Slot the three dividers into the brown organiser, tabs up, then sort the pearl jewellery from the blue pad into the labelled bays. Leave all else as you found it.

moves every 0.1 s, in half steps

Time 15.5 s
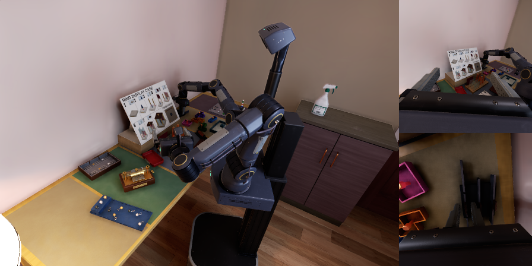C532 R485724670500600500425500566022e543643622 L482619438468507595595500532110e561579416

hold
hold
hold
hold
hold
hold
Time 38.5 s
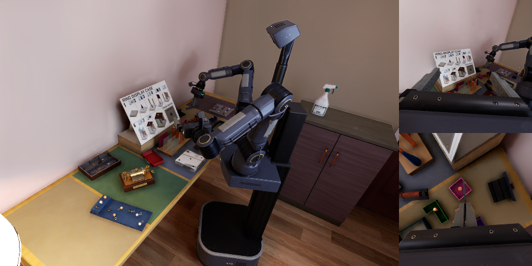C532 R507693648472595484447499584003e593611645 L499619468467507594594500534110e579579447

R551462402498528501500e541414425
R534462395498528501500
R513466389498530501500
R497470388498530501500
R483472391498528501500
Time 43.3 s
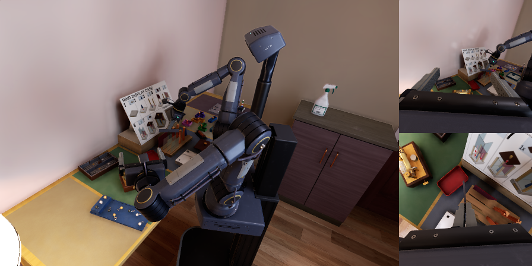C532 R472682542466594495483500599003e557585550 L462619403467507594594500533110e541579382

R486502480500506500500e473488482
R480500472500508500500e467486478
R475500466500508500500e468504507
R469502459500510500500
R466504452500510500500e453532554
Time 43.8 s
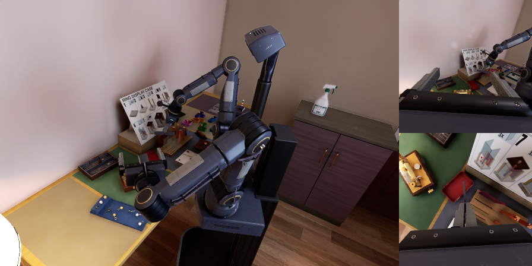C532 R465683533467594497491500600003e549585551 L462619402467507594594500533110e541579382

R461504448500512500500e439536554
R454506436500516500500e417540544
R444506425500518500500e396538528
R438506417500520500500e382538508
R433506410500522500500e375540489
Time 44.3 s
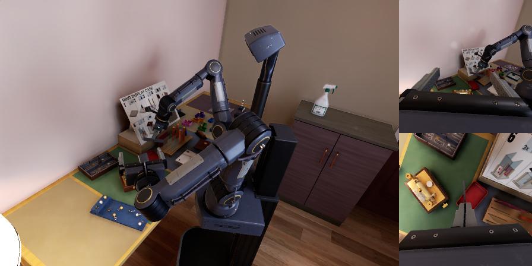C532 R451685515468595503506499600003e527594560 L462619403467507594594500533110e541579382

R429510412501524502500e373542472
R423512417501524502500
R413516429501526502500
R407520445499526503500
R400526468500526504500e411552449
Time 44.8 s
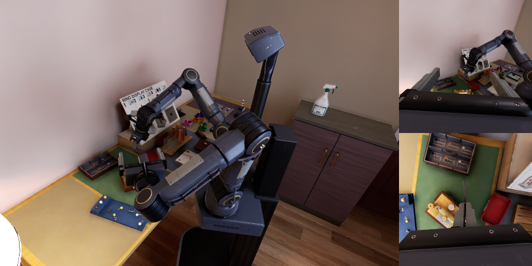C532 R429690497469594511529499596003e496606549 L462619402467507594594500533110e542579382

R396530486500526504500e422558453
R393534505500526504500e431562458
R396536519500524504500e442560463
R398536531500522504500e448560465
R396538537501522506500e451564462
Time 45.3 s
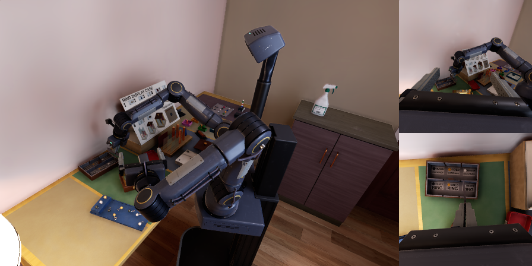C532 R404698499470594518547499588003e479621538 L462619402467507594594500533110e542579382

R403538538501520506500e454568460
R412540534500518504500e460570457
R437546526500514504500e468562466
R465552515
R486548509499502503500
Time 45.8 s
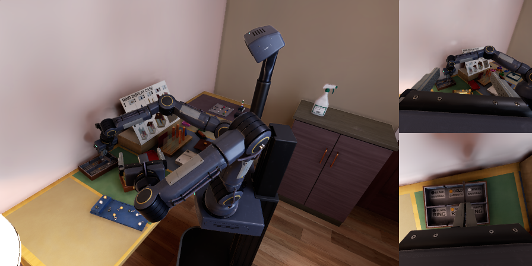C532 R385710505470592523559499581003e470637529 L462619402467507594594500533110e542579382

R498536505
R502518504
hold
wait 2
R503500501
R503504501
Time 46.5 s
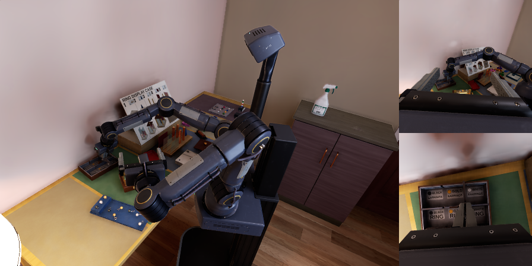C532 R385716506469592523559500581003e469639528 L462619402467507594594500533110e542579382

R503506501
R502506499
R502504499
R504504500
R504506500
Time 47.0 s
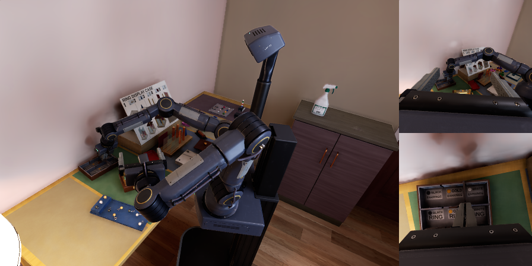C532 R385717506469592523559500581003e469640528 L462619402467507594594500533110e542579382

R503508501
R503512501499500498500
R501516502496500495500
R501520502
R503520501498500496500
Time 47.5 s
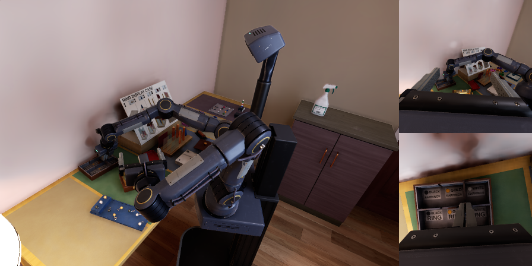C532 R385720506471593521559500581003e468642528 L462619402467507594594500533110e542579382

R503520501498500496500
R503516501
R503512501
hold
hold
